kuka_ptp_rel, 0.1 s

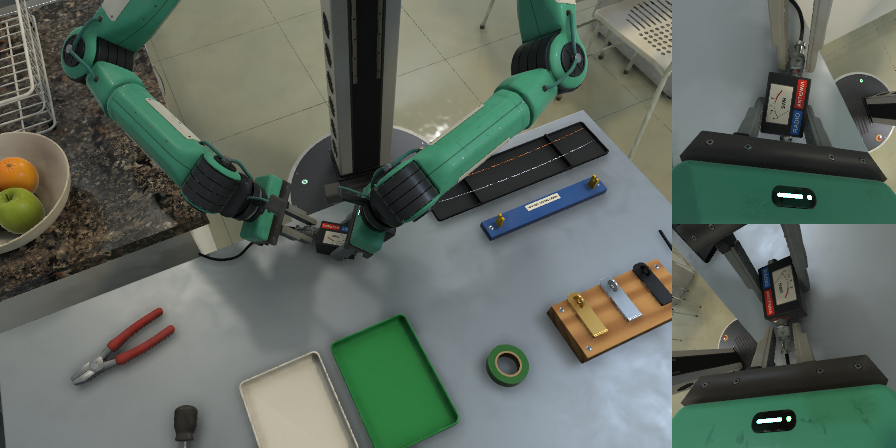R joints 10 55 -24 108 -93 66 -36, 490 -282 906, 12 63 -76, 85 -46 -25, 24. L joints 53 -6 -69 65 -109 77 -58, 527 -226 900, -24 -44 -86, -88 48 0, 49. Torso joints 747. Camera 1005 -329 1740, -52 10 -85, 26 96 -4

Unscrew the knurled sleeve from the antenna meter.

R: PTP_REL {A1 1.56, A2 -1.25, A3 -0.50, A4 -3.53, A5 3.71, A6 3.63, A7 0.48}
L: PTP_REL {A1 -0.03, A2 0.03, A3 -0.03, A4 0.10, A5 -0.04, A6 -0.02, A7 0.06}
L: GRIP(39.5)
